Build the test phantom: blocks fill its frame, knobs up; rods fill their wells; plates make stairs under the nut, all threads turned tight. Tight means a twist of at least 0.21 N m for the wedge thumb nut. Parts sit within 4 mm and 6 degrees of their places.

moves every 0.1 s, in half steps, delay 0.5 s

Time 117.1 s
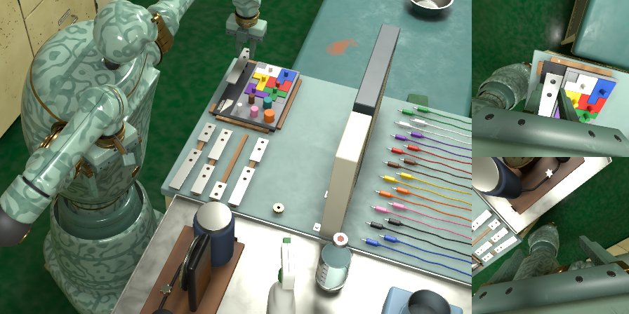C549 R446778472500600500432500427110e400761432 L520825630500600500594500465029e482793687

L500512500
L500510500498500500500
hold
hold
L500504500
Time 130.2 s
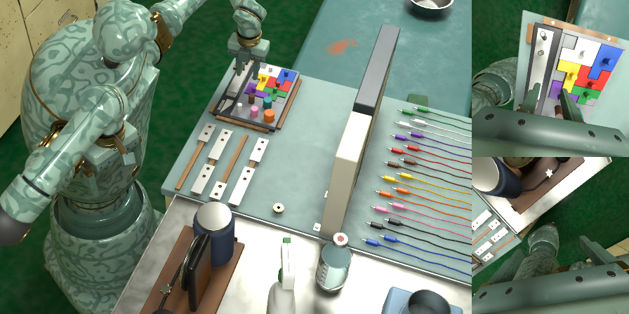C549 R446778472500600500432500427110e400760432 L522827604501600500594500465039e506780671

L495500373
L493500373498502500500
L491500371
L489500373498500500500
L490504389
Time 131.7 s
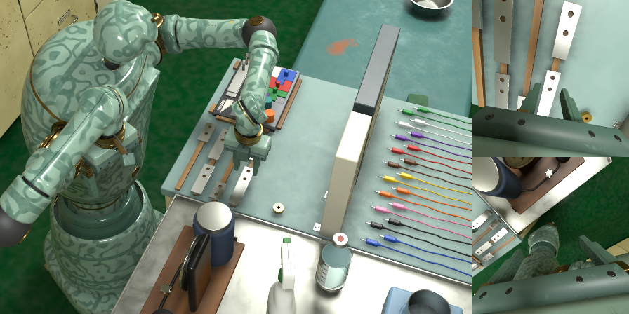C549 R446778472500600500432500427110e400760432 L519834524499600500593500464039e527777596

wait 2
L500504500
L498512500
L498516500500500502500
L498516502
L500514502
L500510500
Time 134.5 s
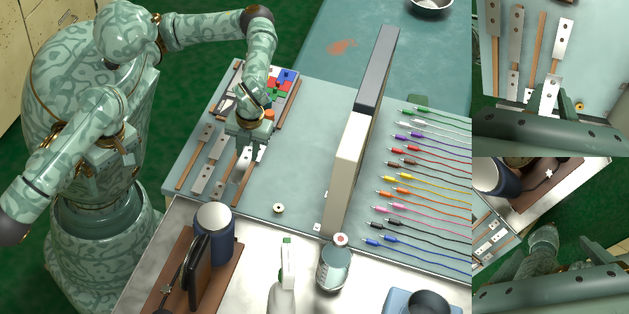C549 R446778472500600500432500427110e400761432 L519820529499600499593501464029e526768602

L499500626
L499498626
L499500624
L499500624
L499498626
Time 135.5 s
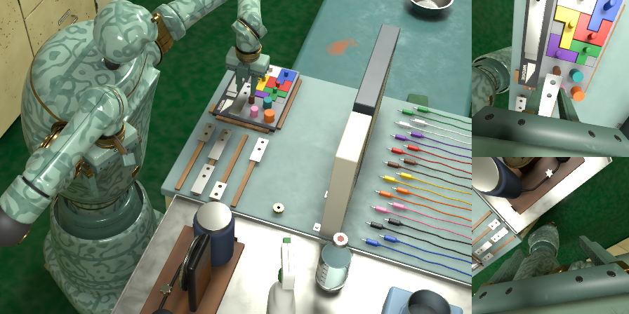C549 R446778472500600500432500427110e400761432 L520820593500600499593500464029e510775665

L499504574502500500500
L501508544
L501512520
L502514506
L500508500
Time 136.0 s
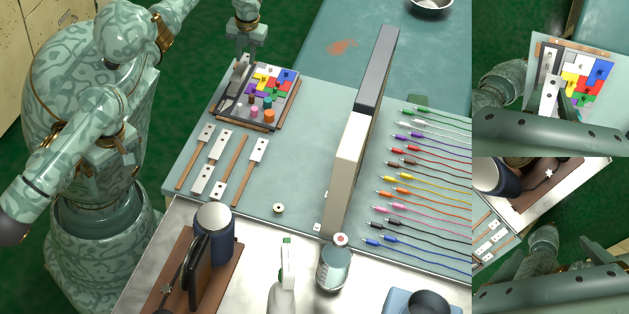C549 R446778472500600500432500427110e400761432 L520820624500600499593500464029e488790685

hold
hold
hold
hold
hold
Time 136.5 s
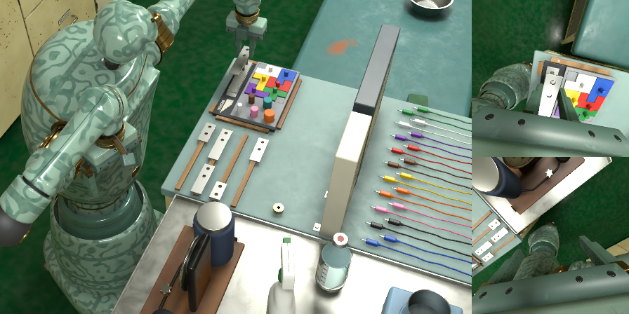C549 R446778472500600500432500427110e400760432 L520823630500600500593500464029e483794687

hold
L500500500
L500504500
L500506502
L498508502
L498512500
L498514500
L500516500
L500518500
L500516500
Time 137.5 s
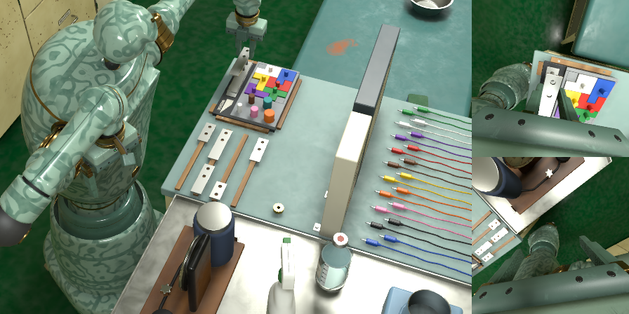C549 R446778472500600500432500427110e400760432 L520824630500600500593500464029e482794687

L498512500
L500506500
L500502500
hold
hold
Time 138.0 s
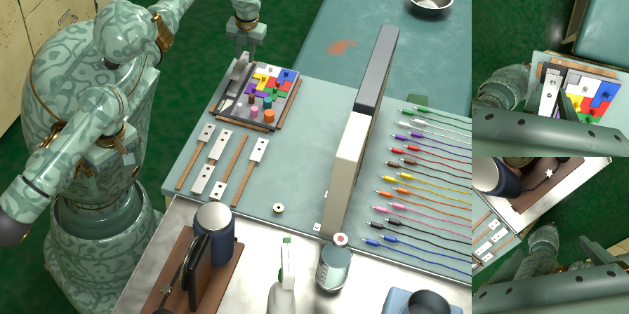C549 R446778472500600500432500427110e400760432 L520829630500600500593500464029e481795688

L500504500
L500510500
L498518502
L498522502
L500520500
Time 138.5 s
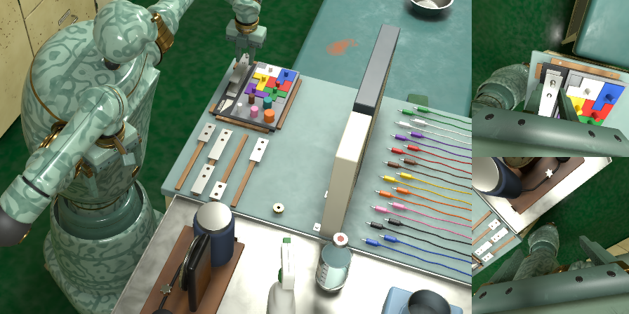C549 R446778472500600500432500427110e400760432 L520830630500600500593500464029e481796688

L500514500
hold
L498500500500498500510
L500500500500498500506
hold
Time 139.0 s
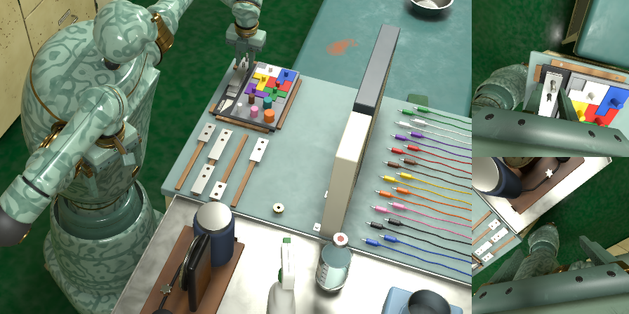C549 R446778472500600500432500427110e400760432 L520835630500600500593500464029e480797688

hold
hold
hold
L498498500
L498490500
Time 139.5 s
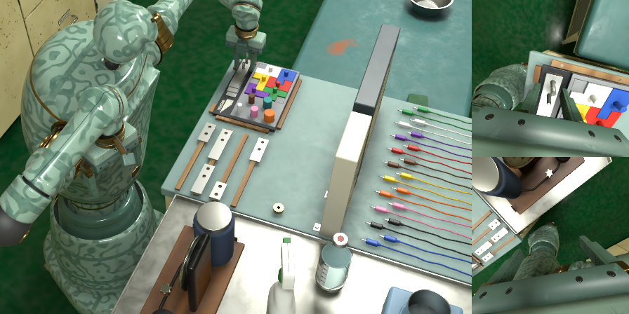C549 R446778472500600500432500427110e400760432 L520836630500600500594500465039e480797688

L498482498
L499468488
L500458472500500500504
L500466444
L500482416
L498492396e580438446
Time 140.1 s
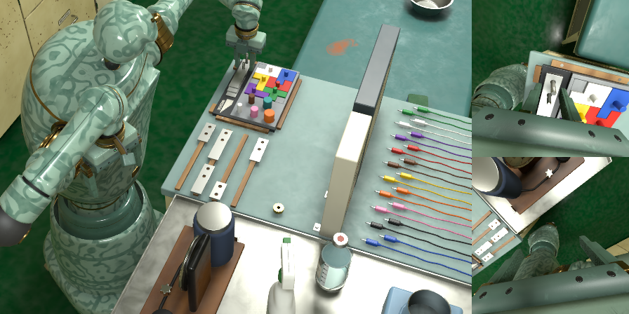C549 R446778472500600500432500427110e400760432 L520835630500600500594500465035e480796688

L494498385500502500500e587434432
L487498381e588442418
L479500378e585456406
L471500380e578464397
L464500385e566470393
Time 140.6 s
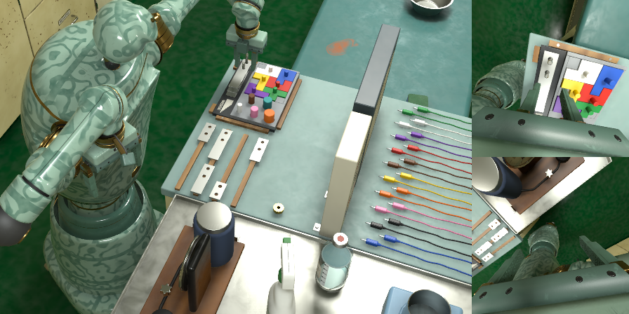C549 R446778472500600500432500427110e400760432 L520827615500600500594500465039e496785679

L456504387e556478386
L454512394
L460526411496502500500
L469536434
L481532462
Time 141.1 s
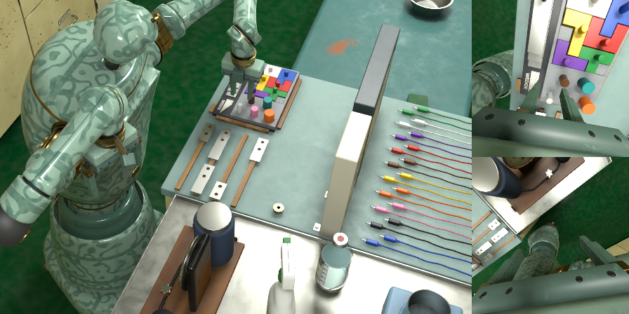C549 R446778472500600500432500427110e400760432 L515827583499600501593501464039e518772652

L491520483
L498510496
hold
hold
hold
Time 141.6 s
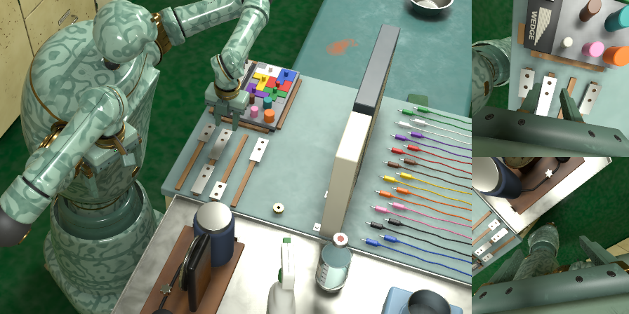C549 R446778472500600500432500427110e400760432 L504833560499600500593501463039e527773629

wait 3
L498504500
L496510502
L496514502
L498516500
L500514500
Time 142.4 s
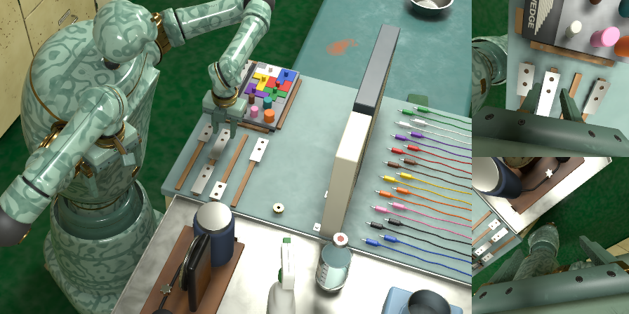C549 R446778472500600500432500427110e400760432 L504835559499600499593500463039e527774628

L500508500
L500504500
L500500500502500500461
hold
hold
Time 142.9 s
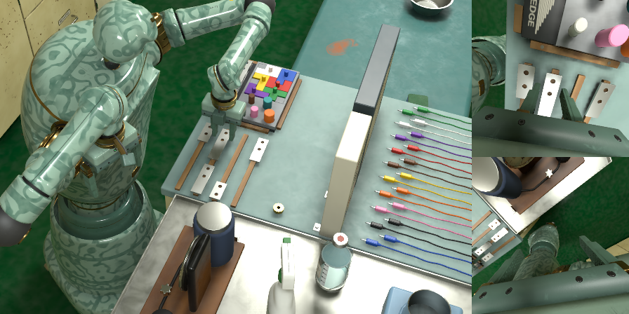C549 R446778472500600500432500427110e400760432 L503838559499600499593500463039e528776628

L498500502
L498498502
L498490500
L500478500
L500456502
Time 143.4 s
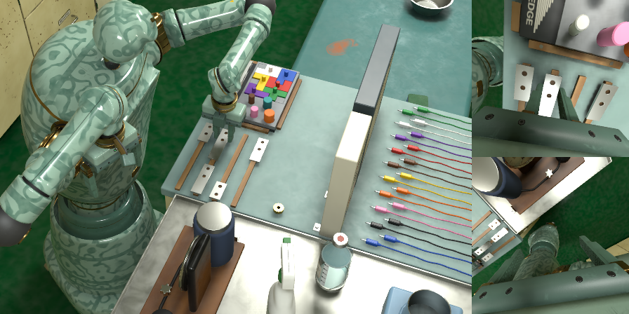C549 R446778472500600500432500427110e400760432 L504839559499600500593501464029e528776627

L500432502
L498424500
L500430502
L503452514
L510476533
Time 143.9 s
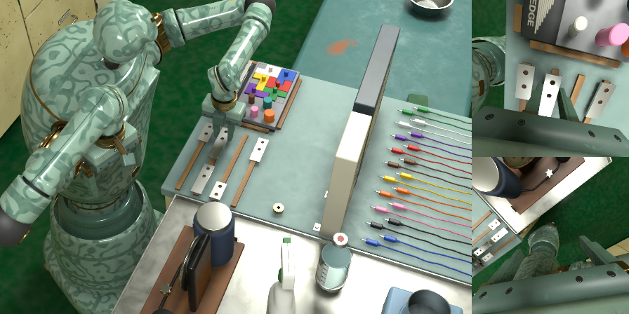C549 R446778472500600500432500427110e400760432 L504836559499600500593501463029e527773628

L521490564
L531498593
L534500611500498500500
L533500619
L531500625
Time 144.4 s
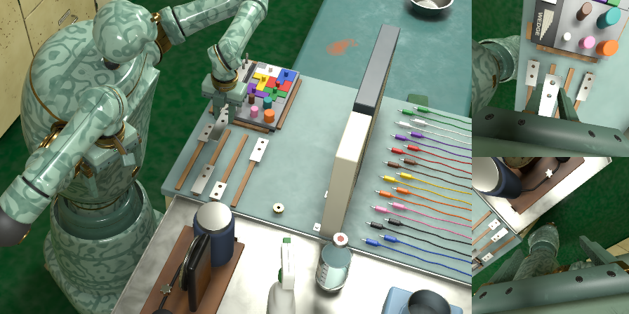C549 R446778472500600500432500427110e400760432 L504820561499600500593501463029e524766633

L527500624
L523500624
L519498626
L515498621
L512500609
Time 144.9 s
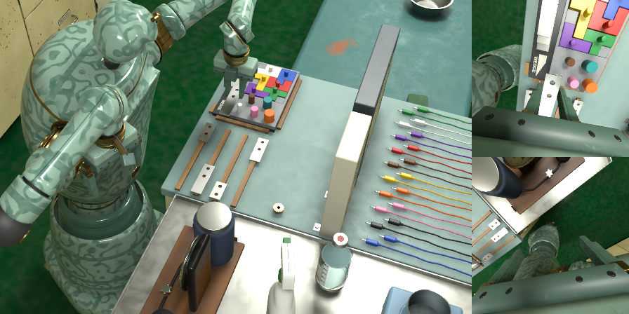C549 R446778472500600500432500427110e400760431 L513819588499600499593500464029e510773664

L508508577502500500500
L505516546
L502518522
L501514508
L500508502
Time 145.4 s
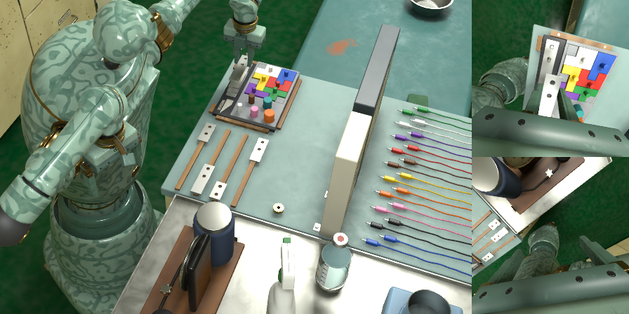C549 R446777472500600500432500427110e400760431 L519819621500600499593500464029e488789685

hold
hold
hold
hold
hold
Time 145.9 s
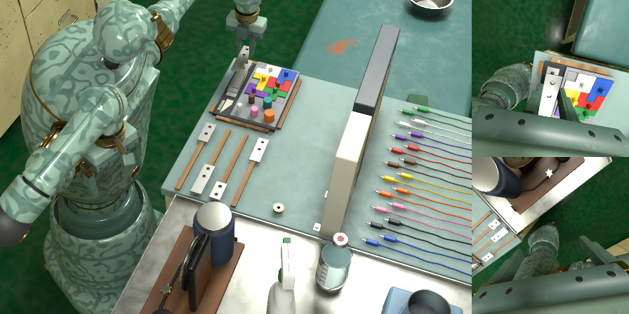C549 R446778472500600500432500427110e400760432 L520823630500600500593500464029e483794687

hold
L498502498
L500504498
L500506500
L500508500
L498510500
L498512500
L498516500
L498518500
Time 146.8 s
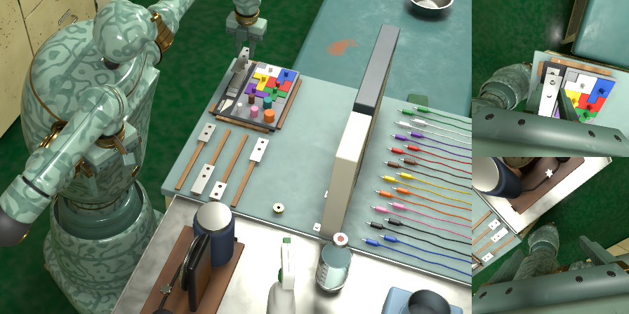C549 R446778472500600500432500427110e400760432 L520824630500600500593500464029e483794687

L500516500
L500512500
L500512500500500500500
L500504500
hold
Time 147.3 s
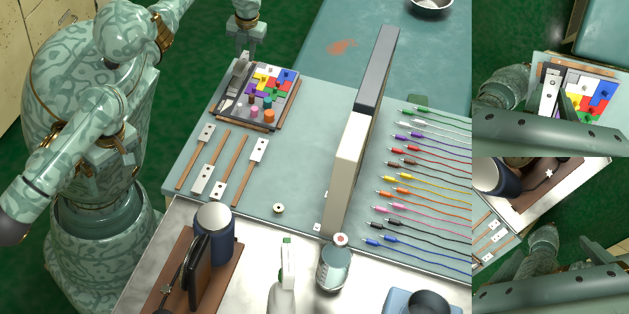C549 R446778472500600500432500427110e400760432 L520827630500600500593500464029e482795688

hold
L500508500
L500516500
L498520500
L498518500
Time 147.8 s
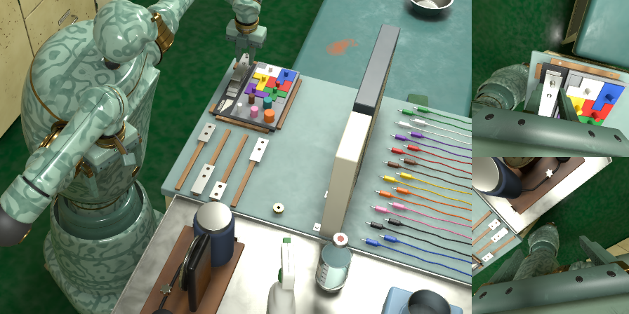C549 R446778472500600500432500427110e400760432 L520830630500600500593500464029e481796688

L500510500
L500504500500500500510
L500502500502502498506
hold
hold
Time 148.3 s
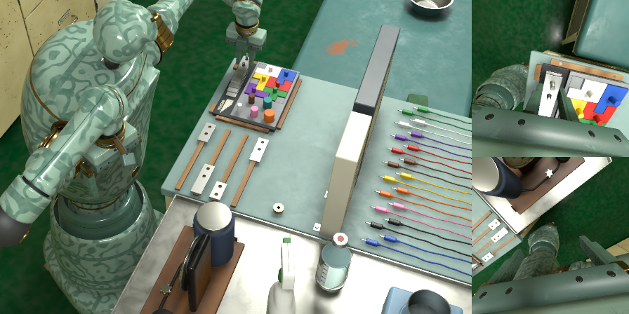C549 R446778472500600500432500427110e400760432 L520834630500600500593500464029e480797688

L498496500
L498490500
L498482496
L500470478
L499462454500498500504
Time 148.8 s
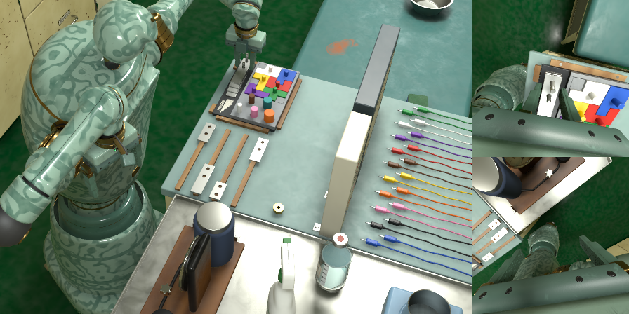C549 R446778472500600500432500427110e400760432 L520835630501600500593500463035e480797688

L500472422
L498486396
L495496381e591432428
L491500377e591434412
L487500375
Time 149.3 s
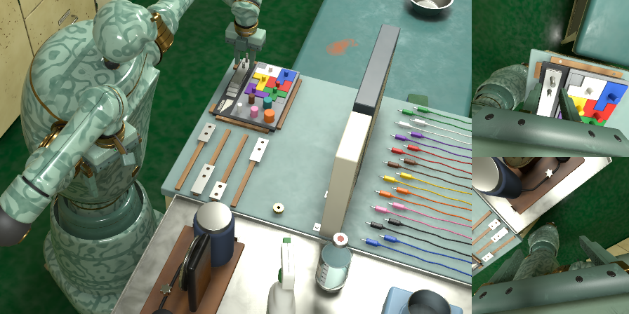C549 R446777472500600500432500427110e400760432 L520830627501600501593500464036e485792686

L481500374
L475500376
L471500378
L465500381
L458500383
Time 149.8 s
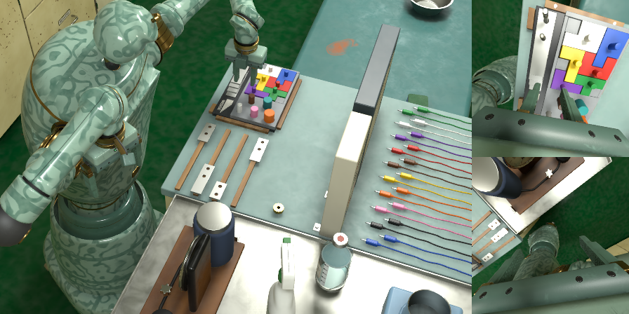C549 R446778472500600500432500427110e400760432 L519827597500600501593500464039e510775665

L450500382
L446500384
L444502386
L444508392
L450524410
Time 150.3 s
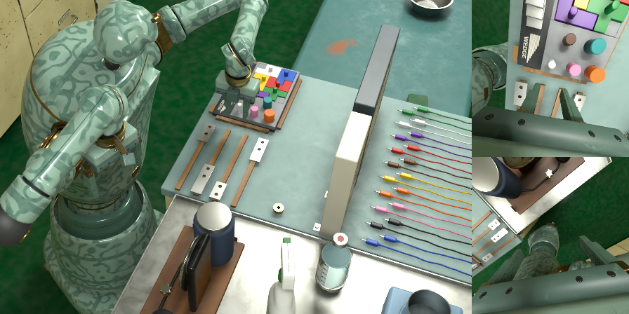C549 R446778472500600500432500427110e400760432 L511827564500600501593500464039e525769631

L461536431
L477532460
L491520481
L498510494
L500504500498500500500
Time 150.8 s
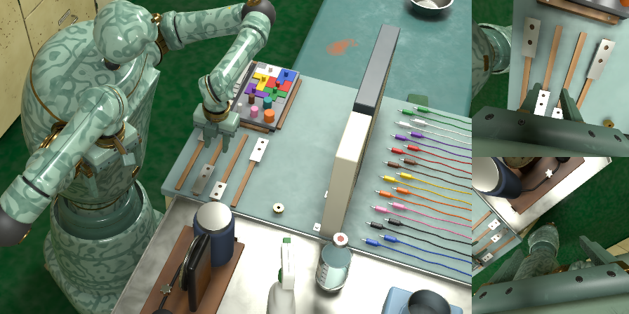C549 R446778472500600500432500427110e400760432 L496829534500600501593501464039e525769597

hold
hold
hold
hold
hold
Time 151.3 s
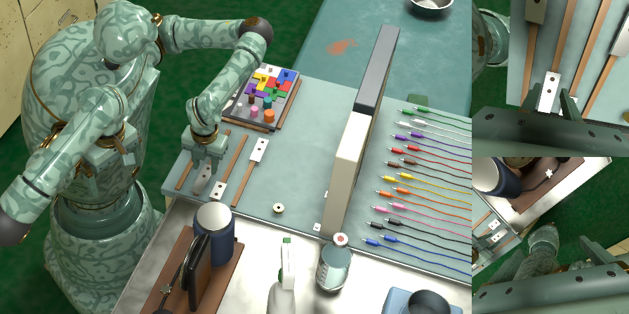C549 R446778472500600500432500427110e400761432 L491835526499600500593501464039e524772591

hold
L500504500
L500510502
L500516502
L500516500
L498512500500502500500
L498508500
hold
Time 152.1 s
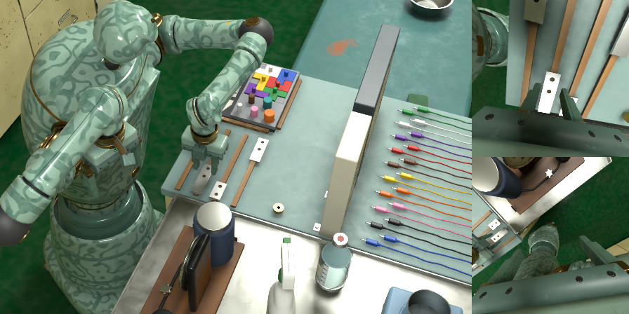C549 R446778472500600500432500427110e400761432 L492836526500600500593500464039e525773591

L500502502500500500461
L500500502
hold
hold
hold
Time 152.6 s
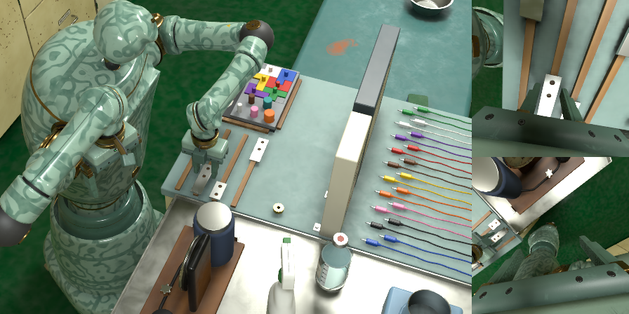C549 R446778472500600500432500427110e400761432 L491839526499600500593500463039e525775591

L498490500
L498478500
L498454500
L500432502
L500426502
L498436502
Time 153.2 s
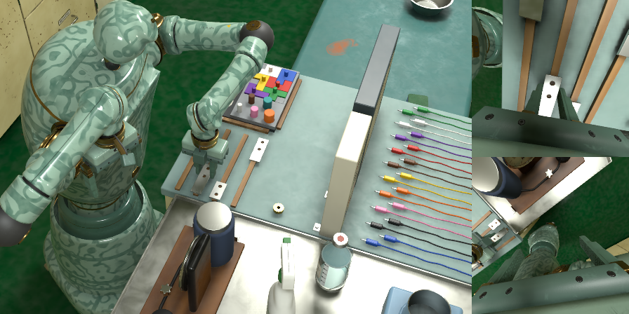C549 R446778472500600500432500427110e400761432 L492839527499600500593501463029e525775591

L500460502
L505482510
L515494535
L528498562
L540500589
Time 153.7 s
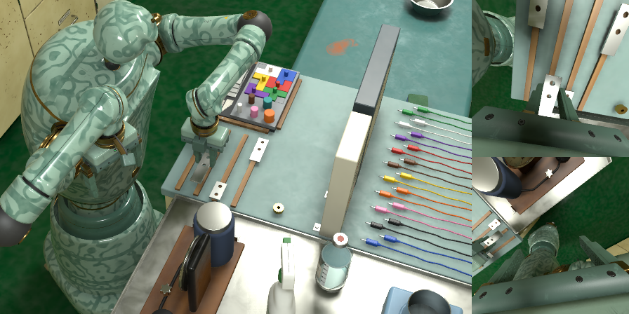C549 R446778472500600500432500427110e400761432 L492825527500600500593500463029e522765593

L546500608
L548500616
L545500620
L541498621502498500500
L539498623
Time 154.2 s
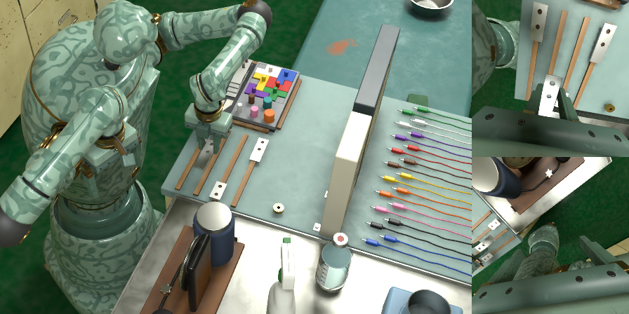C549 R446778472500600500432500427110e400761432 L496821536500600499593500463029e525764607

L535498623
L531500625
L527500626
L523498626
L519498628
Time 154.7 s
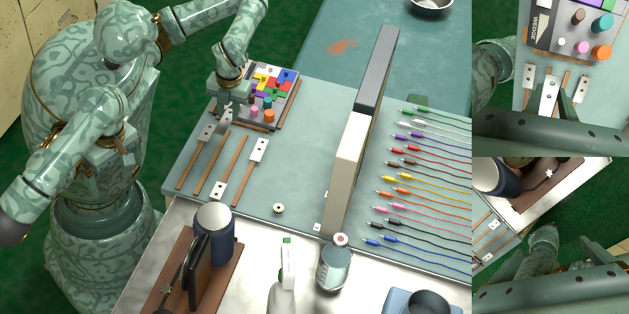C549 R446778472500600500432500427110e400761432 L509821568499600499593500464029e521768644

L515498625
L513498619
L510500609
L506502577502500500500
L505504546
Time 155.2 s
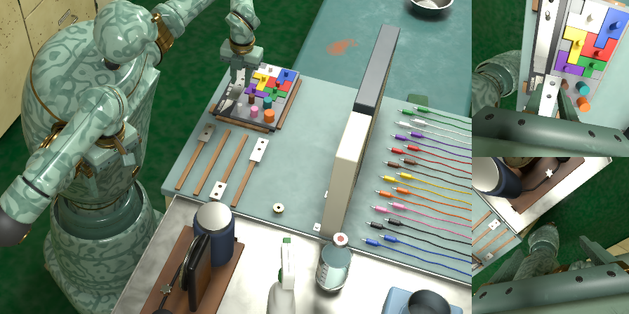C549 R446778472500600500432500427110e400761432 L517821602500600499593500464029e500780675

L502508522
L501510508
L500506502
L500502500
hold
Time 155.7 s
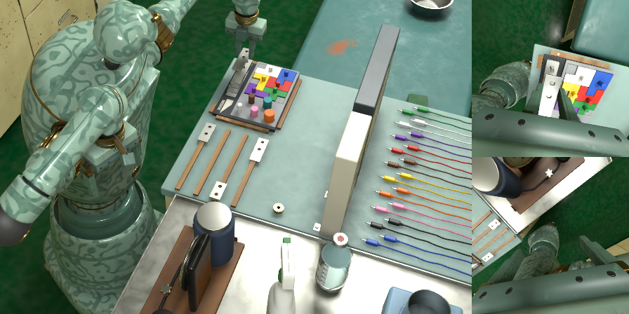C549 R446777472500600500432500427110e400761432 L520821629500600499593499464029e484794687

hold
hold
hold
hold
L500500500
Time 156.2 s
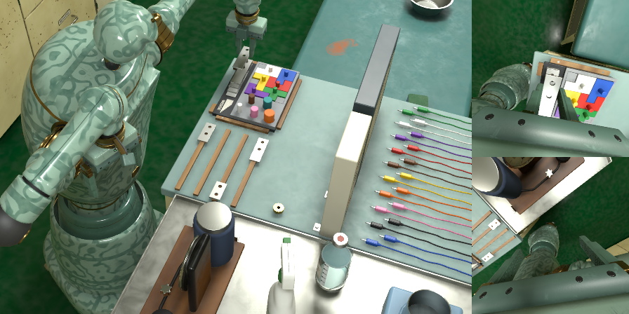C549 R446778472500600500432500427110e400761432 L520823631500600500593500464029e483794687

L500502500
L498506500
L498510500
L498512500
L500514500
L500516500
L498518500
L498516500
L500512500
L500506500
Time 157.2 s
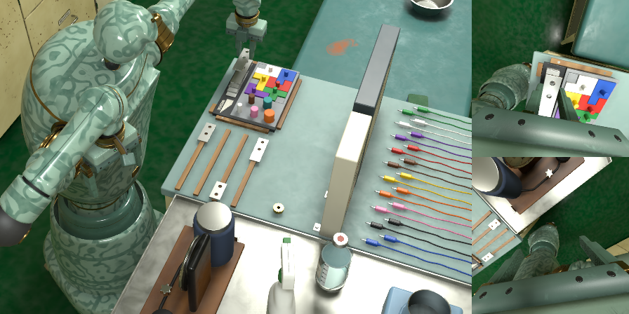C549 R446778472500600500432500427110e400761432 L520825631500600500593500464029e482795687

hold
L498500500
hold
hold
L500504500502500500500
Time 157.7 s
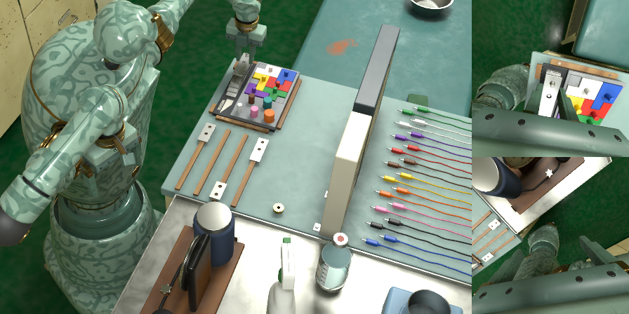C549 R446778472500600500432500427110e400761432 L520830630500600500593500464029e481796688

L500512500
L500514500
L498512500
L498508500
L500502500500500500510
L500500500500500500506
hold
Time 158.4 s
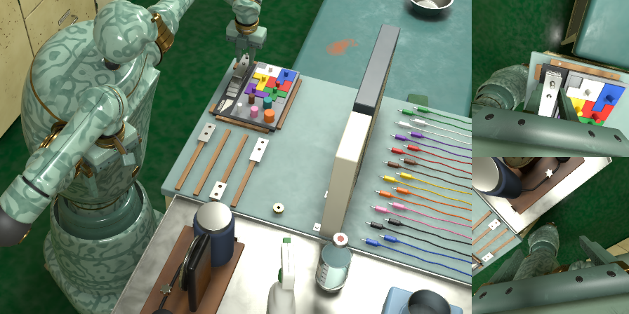C549 R446778472500600500432500427110e400761432 L520832630500600501593500464029e481797688

hold
L500496500
L500490500
L500482496
L502468478
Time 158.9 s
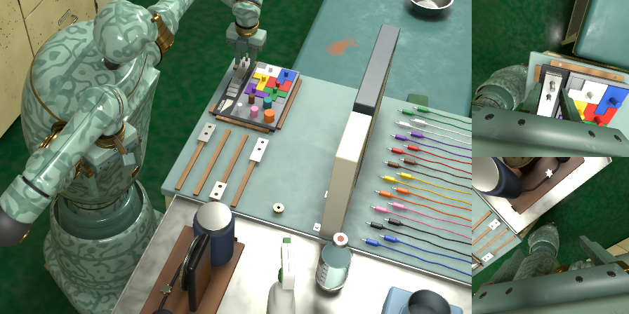C549 R446778472500600500432500427110e400761432 L520833630500600501593500464035e481797688

L503462456500500500504
L509472426
L513486401e578428448
L512496385e585424434
L513498379498498500500e586430416
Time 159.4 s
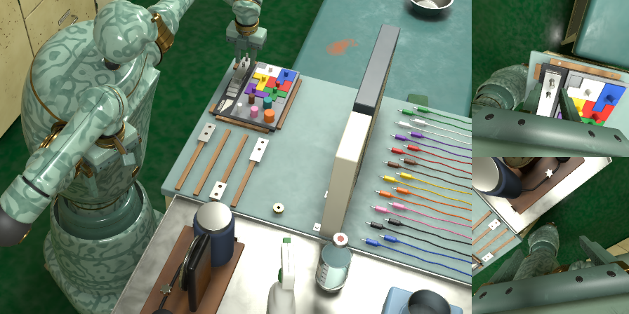C549 R446777472500600500432500427110e400761432 L521829628500600501593500464035e483794687

L513500377
L515500375
L515500375
L515500375
L513506379
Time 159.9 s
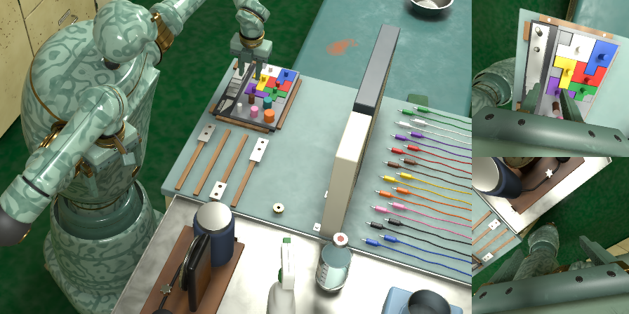C549 R446778472500600500432500427110e400760432 L524825602500600501593501464039e504777671

L513516383
L513530401496500500500
L510542424
L505536456
L503524480
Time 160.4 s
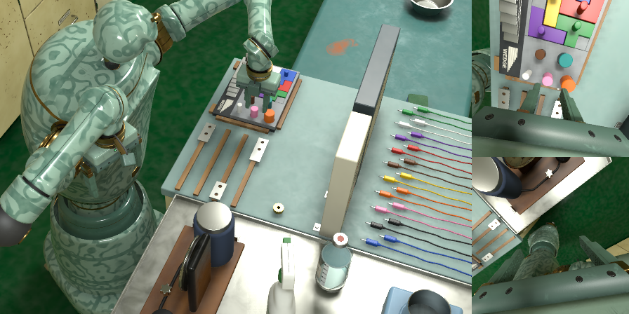C549 R446778472500600500432500427110e400760432 L527826568499600501594501465039e523769640

hold
hold
hold
hold
hold
